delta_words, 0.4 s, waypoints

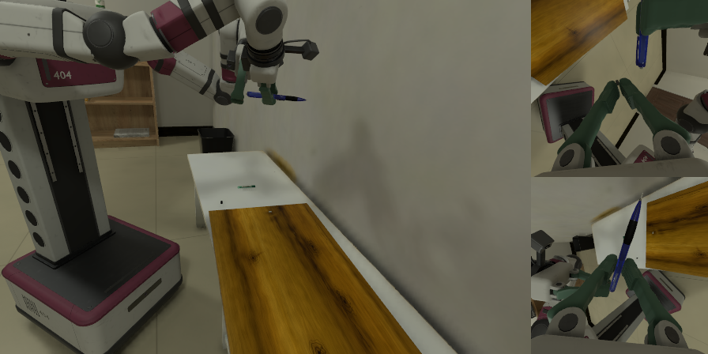R 16 95 636, 13 71 70, -12 71 -69, 10. L -59 113 685, -10 69 -72, 9 -71 -70, 3. Camera 510, 3 43 90, 100 -7 0

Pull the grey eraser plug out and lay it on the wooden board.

R away 1 tipaway 0 close 9 L right 26 down 58 away 60 ccw 30 tipleft 24 close 2
